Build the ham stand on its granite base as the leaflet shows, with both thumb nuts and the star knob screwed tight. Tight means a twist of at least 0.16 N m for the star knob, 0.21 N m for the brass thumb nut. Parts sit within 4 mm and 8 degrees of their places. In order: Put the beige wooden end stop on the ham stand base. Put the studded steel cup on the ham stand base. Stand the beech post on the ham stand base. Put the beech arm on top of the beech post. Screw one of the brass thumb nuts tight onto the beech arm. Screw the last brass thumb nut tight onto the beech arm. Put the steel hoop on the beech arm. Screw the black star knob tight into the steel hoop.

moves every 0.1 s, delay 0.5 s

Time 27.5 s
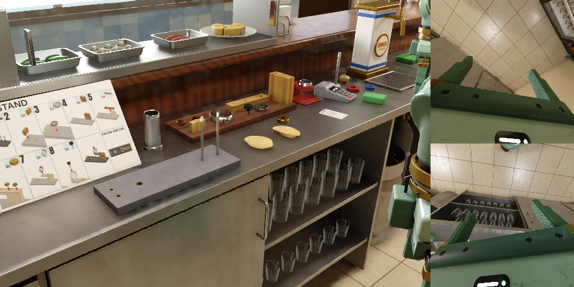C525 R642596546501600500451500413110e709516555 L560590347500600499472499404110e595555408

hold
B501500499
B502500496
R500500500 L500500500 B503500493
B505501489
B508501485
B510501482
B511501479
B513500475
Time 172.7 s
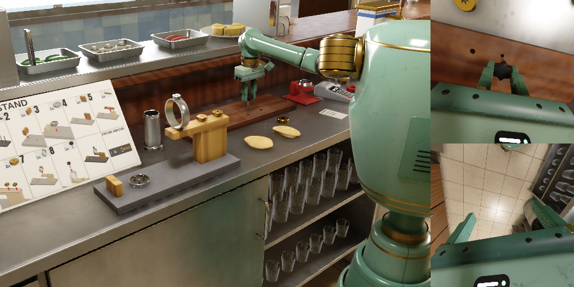C525 R737596586500600499407500538110e754516521 L529640646499600500423500436031e594600614

L487483475500490500500
L481477464500485500500
L478473458500482500500
L476471454499481500500
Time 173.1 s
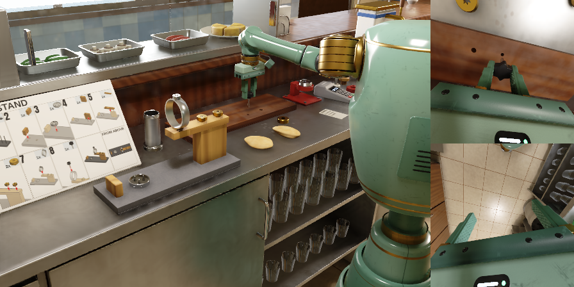C525 R737596586500600499407500538110e754516521 L529639646499600500423499436031e594598615

L475470453499481500500
L475471453499481499500e475471506
L475471452499480499500e473470505
L474471452499480500500e468472502
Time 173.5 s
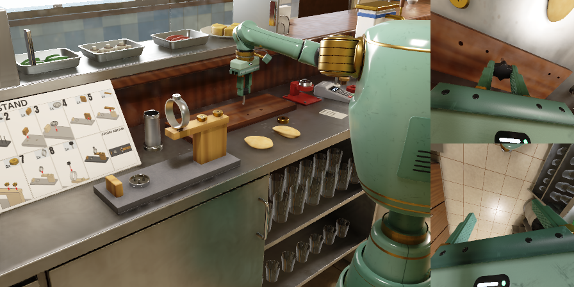C525 R737596586500600499407500538110e754516521 L523631633499600501436500423031e593594616

L474472452499480500500e464474499
L474471452500480500500
L474472452500480500500
L474472452499480500500
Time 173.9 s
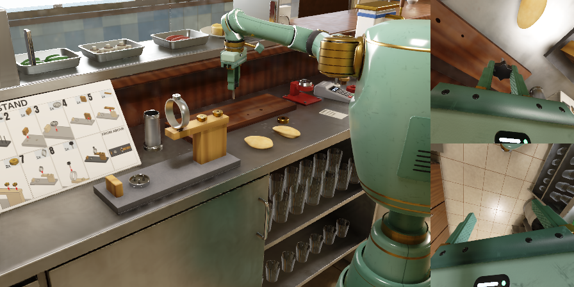C525 R737596586500600499407500538110e754515521 L512618613500600501461501408031e584582619

L474473452499481500500
L474474452500481501500
L474474452500481501500
L474475451499480500500
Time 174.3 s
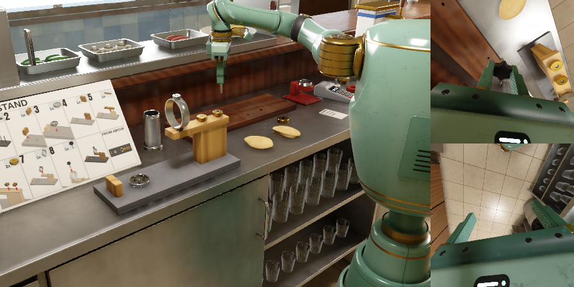C525 R737596586500600499407500538110e754515521 L502606592500600501491501400031e569570619

L474476451499480500500e459482469
L473478451500481501500
L474481452500482501500
L475486455500483501500
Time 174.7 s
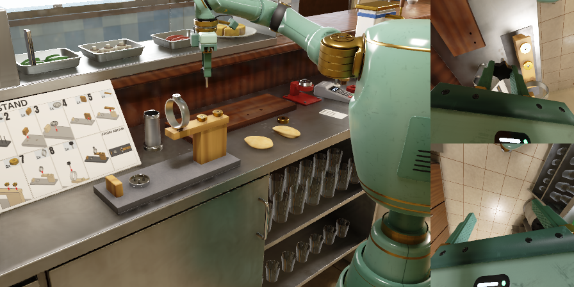C525 R737596586500600499407500538110e754515521 L491594570500600501521501402031e550560612

L481497465500486501500
L488507478499490501500
L494508491
L498506498
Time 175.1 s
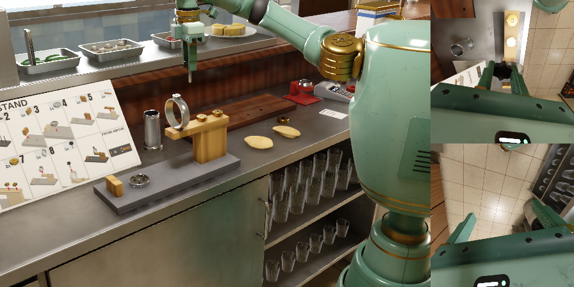C525 R737596586500600499407500538110e754516521 L480584549500600501549500413031e532552598

hold
hold
hold
hold
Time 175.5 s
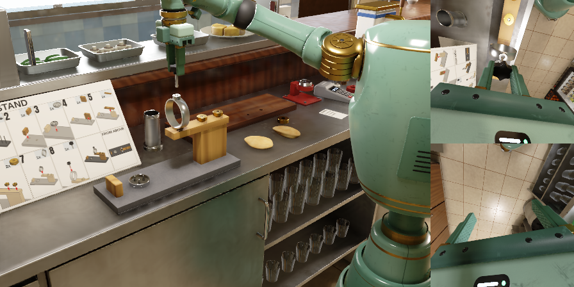C525 R737596586500600500407500538110e754516521 L473584535500600500564500423031e520553586

L501504499500499500500
L501508498
L501508498500499499500
L500506499
